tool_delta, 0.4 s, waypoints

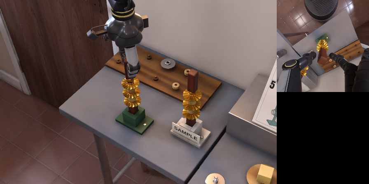R -80 831 899, -1 100 0, -31 0 95, 42, tips 0 -34 176, 30 125 157, 0 31 178, -30 123 159. Camera 1952, -4 73 69, 100 6 0

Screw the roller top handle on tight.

R500500500501500414495t500504500i500500500m500497500r500503498
